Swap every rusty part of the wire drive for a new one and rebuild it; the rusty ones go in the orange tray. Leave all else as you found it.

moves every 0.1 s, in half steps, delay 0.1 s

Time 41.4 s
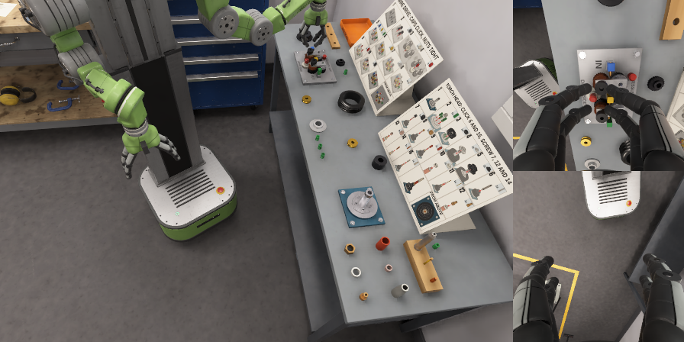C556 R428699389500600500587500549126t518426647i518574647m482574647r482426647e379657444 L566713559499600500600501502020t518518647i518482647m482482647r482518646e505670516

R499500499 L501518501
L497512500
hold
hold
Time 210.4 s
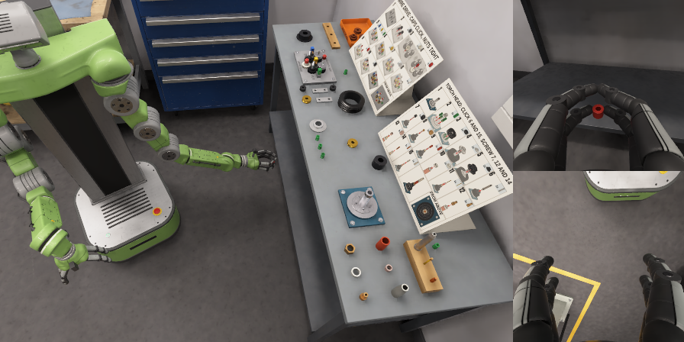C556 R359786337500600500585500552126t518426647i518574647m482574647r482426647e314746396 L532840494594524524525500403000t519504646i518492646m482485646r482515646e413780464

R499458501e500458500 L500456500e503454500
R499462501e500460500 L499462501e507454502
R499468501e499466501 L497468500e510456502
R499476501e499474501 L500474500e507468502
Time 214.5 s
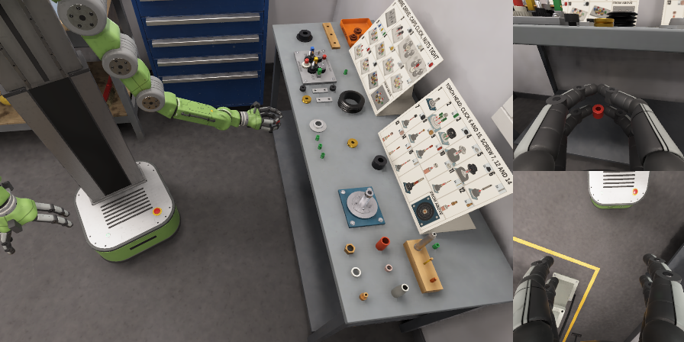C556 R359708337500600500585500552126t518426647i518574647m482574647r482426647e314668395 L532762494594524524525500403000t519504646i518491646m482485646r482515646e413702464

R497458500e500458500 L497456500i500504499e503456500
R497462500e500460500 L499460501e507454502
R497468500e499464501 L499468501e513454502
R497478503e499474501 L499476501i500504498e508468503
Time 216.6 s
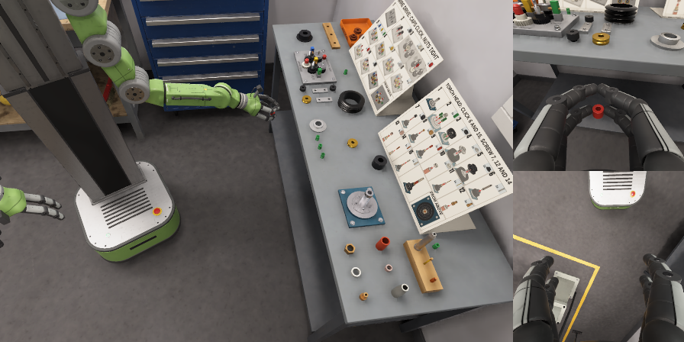C556 R359697337500600500585500552126t518426647i518574647m482574647r482426647e314656396 L526747491584550521524501403000t519505646i518492646m482485646r482515646e403690461

L490492495497502511500
L485484492503506521500
L476472479511516539500
L475464469522528545500
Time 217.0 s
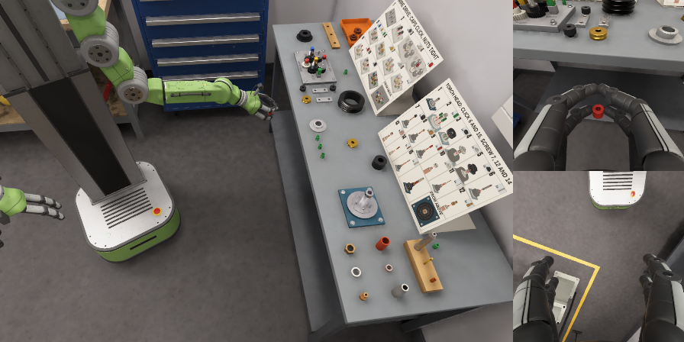C556 R359697337500600500585500552126t518426647i518574647m482574647r482426647e314656396 L523745489577561518520505402000t519505646i518492646m482485646r482515646e402690461

L478466463532540541500
L484472461536548535500
L490474458537550529500
L491476460535552525500
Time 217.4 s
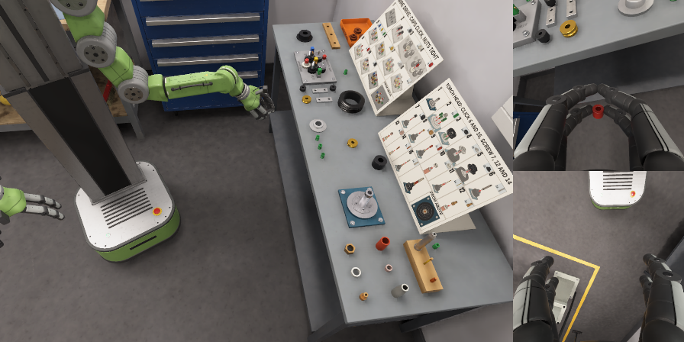C556 R359697337500600500585500552126t518426647i518574647m482574647r482426647e314656396 L519740482563576515491526404000t519505646i518492646m482485646r482515646e403689460

L491476460534554523500i500503499
L491476460534556523500
L491476460531556523500
L491476460531556523500
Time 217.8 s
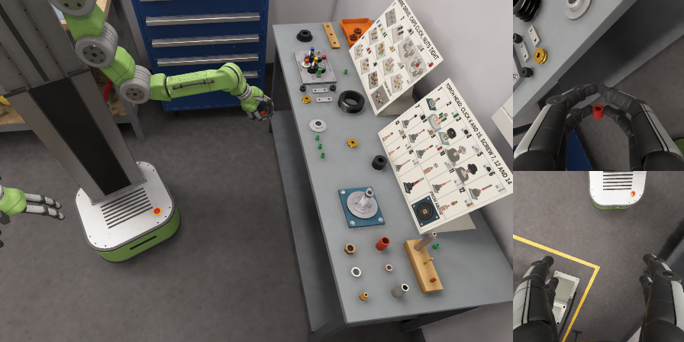C556 R359697337500600500585500552126t518426647i518574647m482574647r482426647e314656396 L517735473554583513451544425000t519505646i518492646m482485646r482515646e406688459

L491476460529556523500
L491476460527558521500
L491476460524560521500
L491476460524560521500
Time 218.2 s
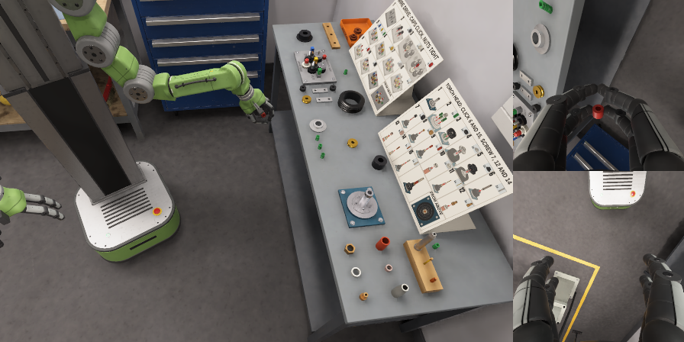C556 R359697337500600500585500552126t518426647i518574647m482574647r482426647e314656396 L515731464545588511419546462000t519505646i518492646m482485646r482515646e410687458

L491476460523560522500
L489478461522560521500
L491476460519562521500
L491476460517562519500
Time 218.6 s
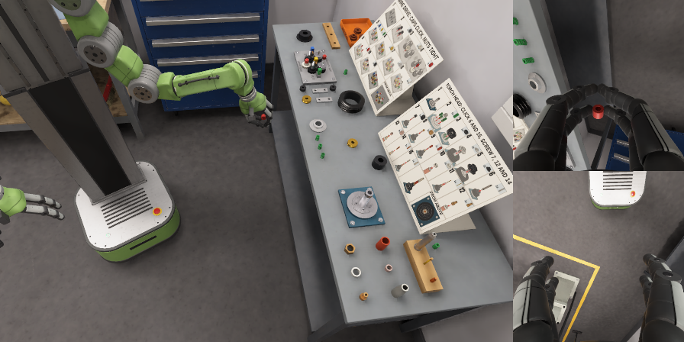C556 R359697337500600500585500552126t518426647i518574647m482574647r482426647e314656396 L513726456536593509407535510000t519505646i518492646m482485646r482515646e416684456

L491476460515562519500
L491478460515562519500
L491476460512564519500
L491476460510564518500
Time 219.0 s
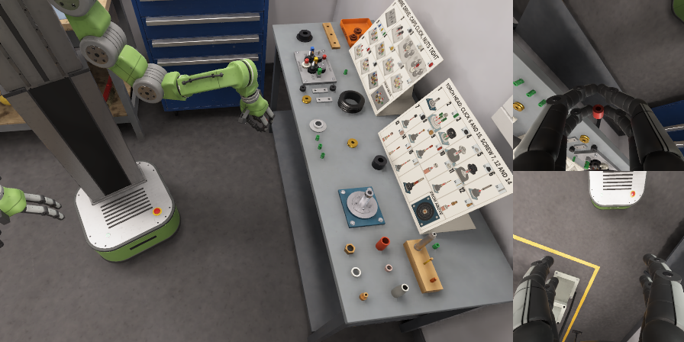C556 R359697337500600500585500552126t518426647i518574647m482574647r482426647e314656396 L511722447526596506418518554000t519505646i518491646m482485646r482515646e421681454

L489476461510564518500
L489478461508564517500
L489478461505566517500
L491476460503566516500
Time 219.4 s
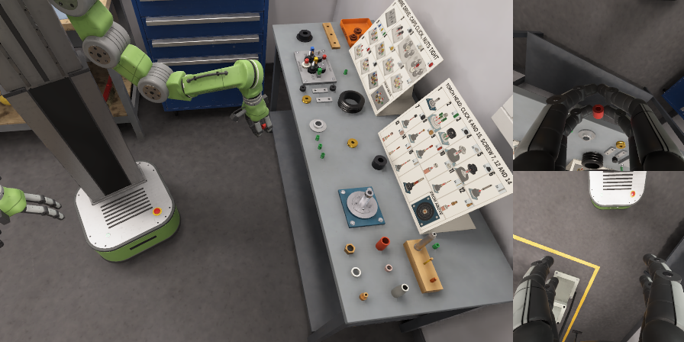C556 R359697337500600500585500552126t518426647i518574647m482574647r482426647e314656396 L509718438515599504451504587000t519505646i518492646m482485646r482515646e427678451

L491478460503564516500
L492480464502556514500
L492482473499546511500
L493486480498536510500
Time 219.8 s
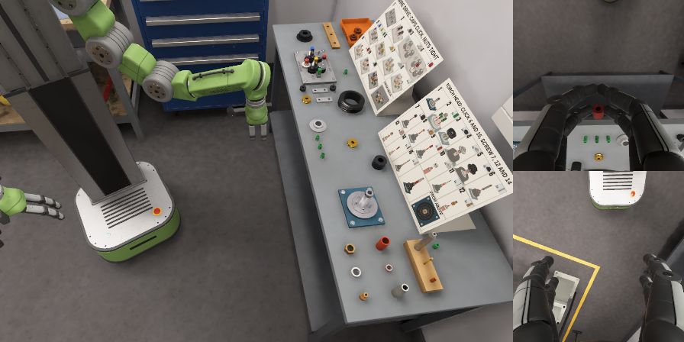C556 R359697337500600500585500552126t518426647i518574647m482574647r482426647e314656396 L507713430505600502495499600000t519505646i518492646m482485646r482515646e433673447

L494490484498526507500
L496492490500516503500
L496496496
L496496498500502500500
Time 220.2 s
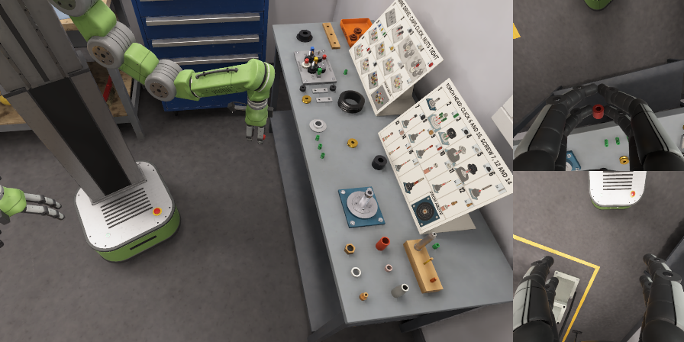C556 R359697337500600500585500552126t518426647i518574647m482574647r482426647e314656396 L507711426500600500516500599000t519505646i518492646m482485646r482515646e435671446

hold
hold
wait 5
L496498501
hold
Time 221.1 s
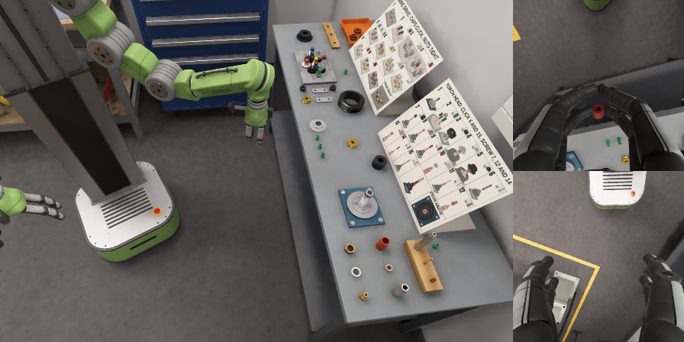C556 R359697337500600500585500552126t518426647i518574647m482574647r482426647e314656396 L506711426500600500517500599000t519505646i518492646m482485646r482515646e435671446

hold
hold
B500502500
B502508501
B504517501
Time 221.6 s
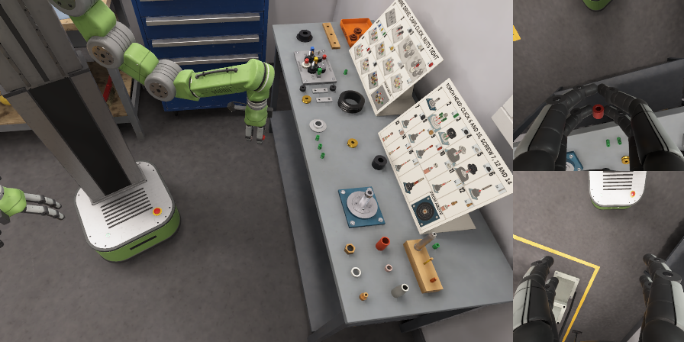C556 R359697337500600500585500552126t518426647i518574647m482574647r482426647e314656396 L506711426500600500517500599000t519505646i518492646m482485646r482515646e435671446

B505526502
Li500504499 B507535503
L505504506499500501500 B508542504
Li500504498 B510548504
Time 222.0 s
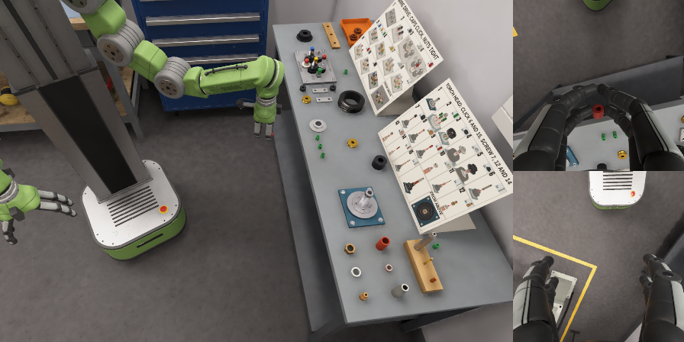C556 R369698340500600500585500552126t518426647i518574647m482574647r482426647e324656399 L515711430501600501516499599000t519505646i518491646m482485646r482515646e445671450

B511553504
B512557504
B512560505
B512561505
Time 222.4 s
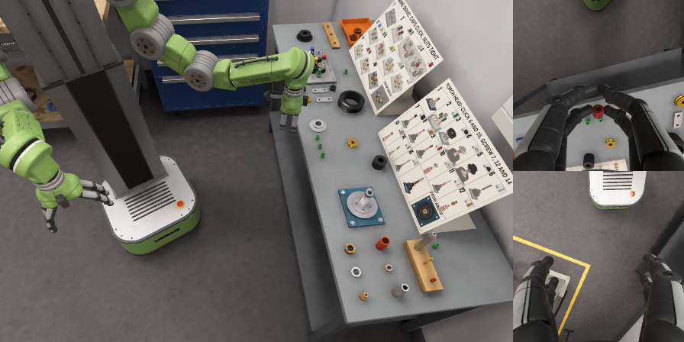C556 R392697348500600500585500553126t518426647i518574647m482574647r482426647e346656407 L537711440500600500515500599000t519505646i518492646m482485646r482515646e466671459

B512560505
B511558505
B511556505
B510551504
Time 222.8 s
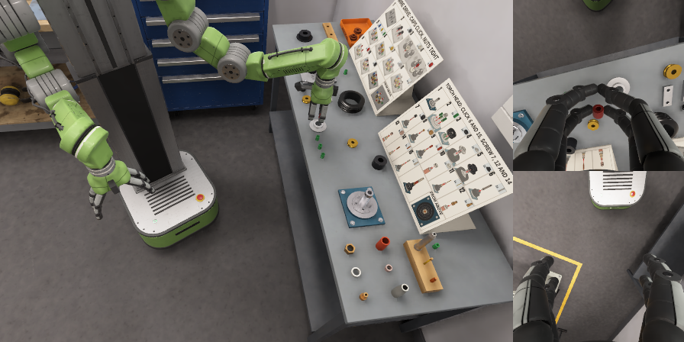C556 R418697358500600500584500555126t518426647i518574647m482574647r482426647e371656416 L562712452500600500514500599000t519505646i518492646m482485646r482515646e490671470

B509545503
B508538503
B507531503
B505522502
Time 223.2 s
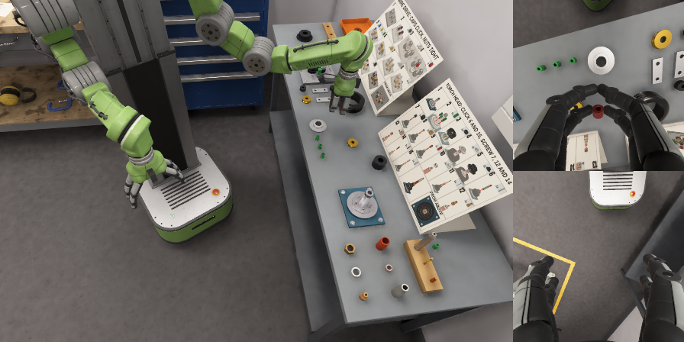C556 R438697366500600500583500556126t518426647i518574647m482574647r482426647e390656423 L581712462500600500513500599000t519505646i518492646m482485646r482515646e508671478

B502513501
hold
hold
hold
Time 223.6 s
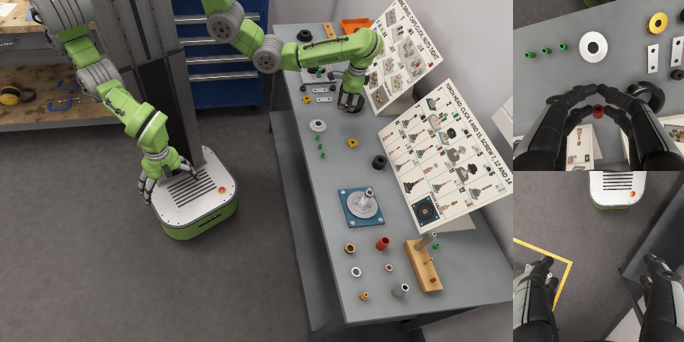C556 R445697369499600500583500556126t518426647i518574647m482574647r482426647e397656426 L587712465500600500512500599000t519505646i518492646m482485646r482515646e514671481

hold
hold
hold
L500500503
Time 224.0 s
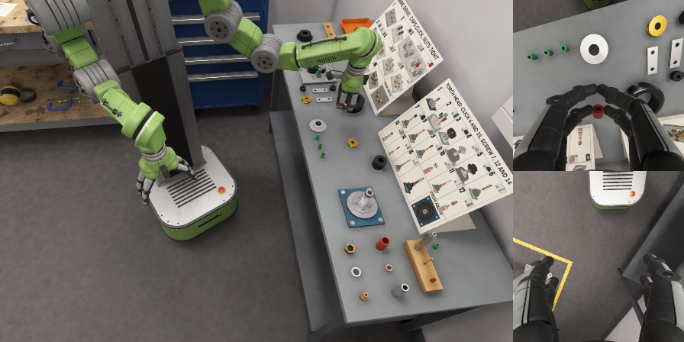C556 R444697368500600500583500556126t518426647i518574647m482574647r482426647e396656425 L587711464500600500512500599000t519505646i518492646m482485646r482515646e515671481

hold
hold
hold
hold
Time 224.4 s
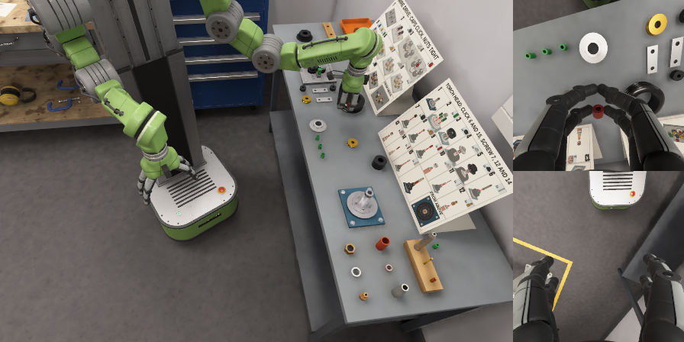C556 R444697369500600500583500556126t518426647i518574647m482574647r482426647e397656425 L587711465500600500512500599000t519505646i518492646m482485646r482515646e515671481

hold
L499516501500506500500
L499534501500514500500
L497548500500518500500
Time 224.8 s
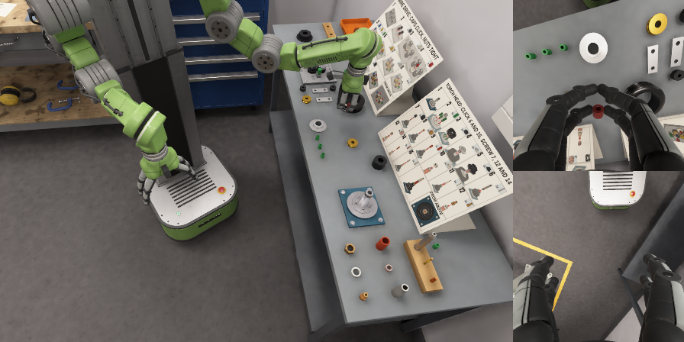C556 R444697369500600500583500556126t518426647i518574647m482574647r482426647e397656425 L587714465500600500515500599000t519505646i518492646m482485646r482515646e514673481

L497554500500522500500
L497556500499520499500
L497552500499514499500
L497546500500508497500
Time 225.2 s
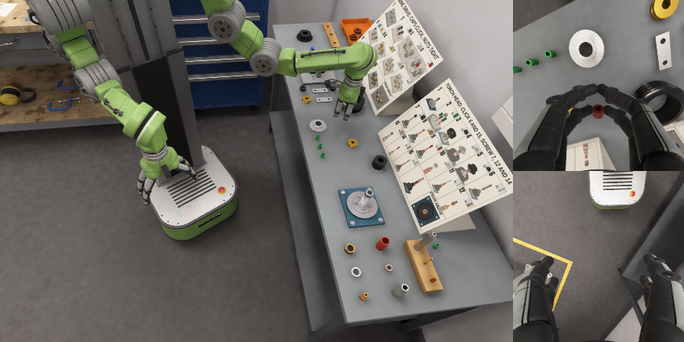C556 R444697369500600500583500556126t518426647i518574647m482574647r482426647e397656425 L587724465499600500528500596000t519505646i518492646m482485646r482515646e513675481

L497540500
L496532501500502500500
L497522500i500503499
L497516500
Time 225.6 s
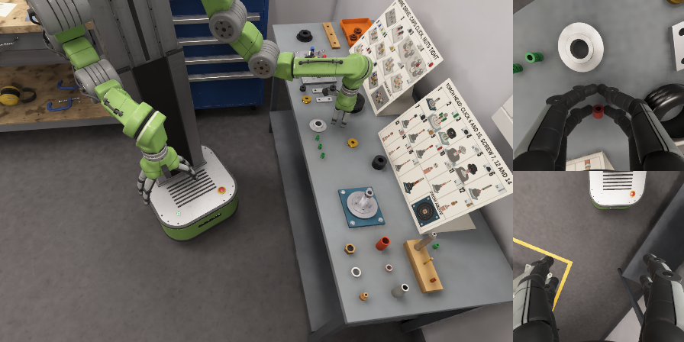C556 R444697369500600500583500556126t518426647i518574647m482574647r482426647e396656425 L587733465500600500532500595000t519505646i518492646m482485646r482515646e512677482

L497510500t500498499
L499506501t500503499i500499499m500502499r500498499
Lt500512500i500491500m500497500r500503500
L497500500t500517500i500486500m500494500r500506500
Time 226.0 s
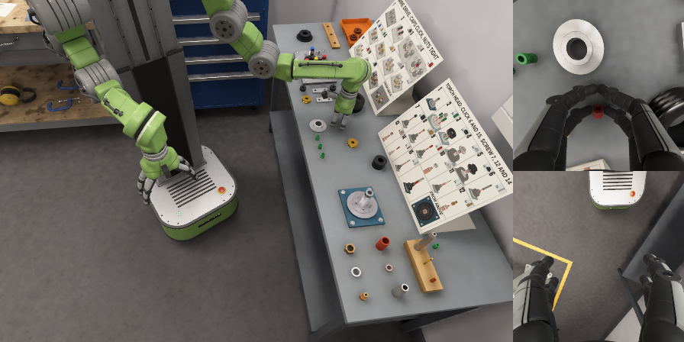C556 R444697369500600500583500556126t518426647i518574647m482574647r482426647e397656425 L587737465499600500532500595000t519506646i518491646m482485646r482515646e512678482

Lt500515501i500487501m500493500r500507500
hold
Lt500503500m500498500r500502500
Lt500499500i500499500
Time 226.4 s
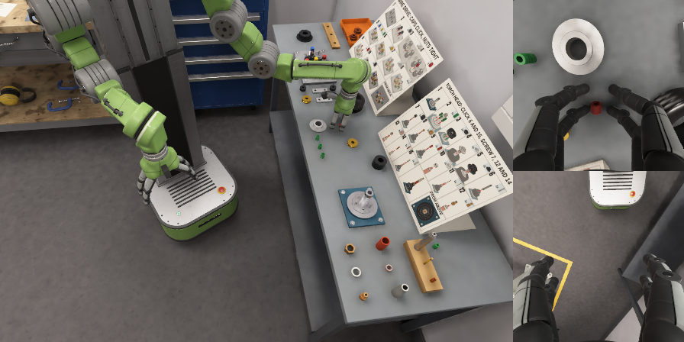C556 R444697369500600500583500556126t518426647i518574647m482574647r482426647e397656425 L587737465500600500532500595028t519522647i518478646m482478646r482522646e512678482

L499492501t500499500
L499486501
L499478501
L496474501
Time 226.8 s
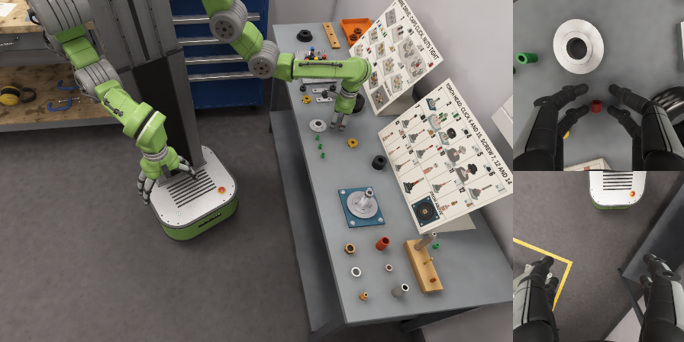C556 R444697369500600500583500556126t518426647i518574647m482574647r482426647e397656425 L587736465500600500532500595028t519522647i518478646m482478646r482522646e512677482

L499468496500480497500
L500464492500442500500
L502468487500414500500
L502480485500406500500
